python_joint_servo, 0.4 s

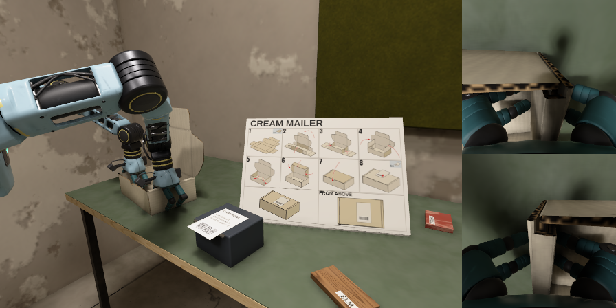R joints 107 23 -130 96 -79 63 157, 464 -136 0, 0 -13 -99, 3 99 -13, 27, tips 19 -19 109, 19 24 110, -19 25 110, -19 -19 109. L joints 100 25 -121 94 94 -69 -23, 468 122 -2, 1 13 -99, 0 99 13, 22, tips 19 19 109, 19 -19 109, -19 -20 109, -19 18 109. Torso joints 613. Base. Camera 90 -826 374, 66 71 -26, 73 -69 -4
right.servo_j([1.865, 0.397, -2.268, 1.673, -1.382, 1.105, 2.738])
right.gripper.move(0.027)
right.move_thumb(0.019, -0.019, 0.109)
right.move_index(0.019, 0.024, 0.110)
right.move_middle(-0.019, 0.025, 0.110)
right.move_ring(-0.019, -0.019, 0.109)
left.servo_j([1.743, 0.433, -2.117, 1.641, 1.646, -1.208, -0.410])
left.gripper.move(0.022)
left.move_thumb(0.019, 0.019, 0.109)
left.move_index(0.019, -0.019, 0.109)
left.move_middle(-0.019, -0.020, 0.109)
left.move_ring(-0.019, 0.018, 0.109)
torso.move(0.613)
base.move(0.000, 0.000, 0.000)

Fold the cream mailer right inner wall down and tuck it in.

right.servo_j([1.840, 0.370, -2.272, 1.643, -1.381, 1.102, 2.746])
right.gripper.move(0.043)
right.move_thumb(0.019, -0.020, 0.109)
right.move_index(0.019, 0.049, 0.118)
right.move_middle(-0.019, 0.046, 0.118)
left.servo_j([1.727, 0.423, -2.130, 1.629, 1.633, -1.198, -0.410])
left.gripper.move(0.036)
left.move_index(0.019, -0.033, 0.117)
left.move_middle(-0.019, -0.023, 0.113)
left.move_ring(-0.019, 0.019, 0.109)
torso.move(0.611)
